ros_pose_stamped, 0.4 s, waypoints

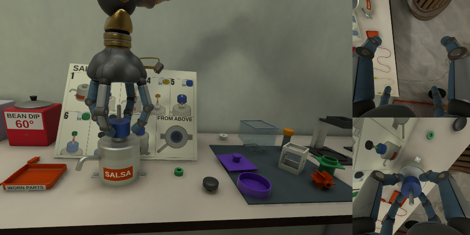R 548 126 910, 0 0 -100, -78 63 0, 64, tips 0 -41 179, 42 0 179, 0 42 179, -41 0 179. L 338 481 1086, 8 -3 -100, -91 -40 -6, 195, tips 0 110 179, 110 0 179, 0 -110 179, -110 0 179. Base. Camera 103 217 1062, 83 -48 -28, -48 -87 7
right_pose: {position: {x: 0.5482, y: 0.1259, z: 0.9105}, orientation: {x: -0.431, y: 0.902, z: 0.002, w: 0.000}}
right_gripper: {position: 0.0638}
right_thumb: {thumb_x: 0.0000, thumb_y: -0.0414, thumb_z: 0.1793}
right_index: {index_x: 0.0419, index_y: 0.0001, index_z: 0.1788}
right_middle: {middle_x: 0.0002, middle_y: 0.0420, middle_z: 0.1789}
right_ring: {ring_x: -0.0413, ring_y: 0.0004, ring_z: 0.1794}
left_pose: {position: {x: 0.3384, y: 0.4807, z: 1.0856}, orientation: {x: -0.836, y: 0.547, z: -0.042, w: 0.008}}
left_gripper: {position: 0.1954}
left_thumb: {thumb_x: 0.0000, thumb_y: 0.1098, thumb_z: 0.1788}
left_index: {index_x: 0.1099, index_y: 0.0000, index_z: 0.1788}
left_middle: {middle_x: 0.0000, middle_y: -0.1099, middle_z: 0.1788}
left_ring: {ring_x: -0.1099, ring_y: 0.0000, ring_z: 0.1788}
base: {forward: 0.0000, left: 0.0000, turn_left: 0.000}

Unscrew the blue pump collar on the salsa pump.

right_pose: {position: {x: 0.5474, y: 0.1252, z: 0.9113}, orientation: {x: -0.061, y: 0.998, z: 0.001, w: 0.000}}
right_gripper: {position: 0.0635}
right_thumb: {thumb_x: 0.0000, thumb_y: -0.0413, thumb_z: 0.1794}
right_index: {index_x: 0.0421, index_y: 0.0002, index_z: 0.1789}
right_middle: {middle_x: 0.0002, middle_y: 0.0420, middle_z: 0.1790}
right_ring: {ring_x: -0.0412, ring_y: 0.0004, ring_z: 0.1794}
left_pose: {position: {x: 0.3384, y: 0.4803, z: 1.0857}, orientation: {x: -0.836, y: 0.547, z: -0.042, w: 0.007}}
